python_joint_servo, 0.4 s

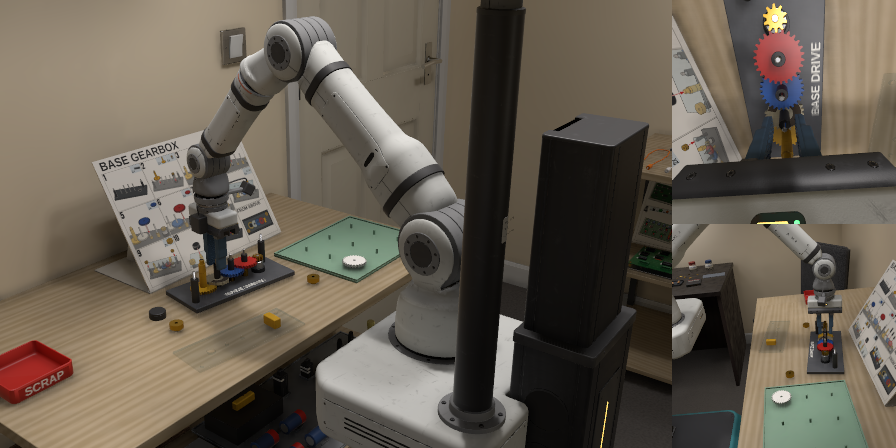R joints 7 46 92 0 43 92, 644 -71 830, -1 0 -100, -99 15 1, 25. Torso joints 480. Base. Camera -466 941 1511, 57 -73 -37, -79 -61 0
arm.servo_j([0.119, 0.798, 1.605, -0.006, 0.744, 1.605])
arm.gripper.move(0.025)
torso.move(0.480)
base.move(0.000, 0.000, 0.000)

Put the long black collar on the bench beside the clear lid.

arm.servo_j([0.118, 0.817, 1.606, -0.006, 0.724, 1.605])
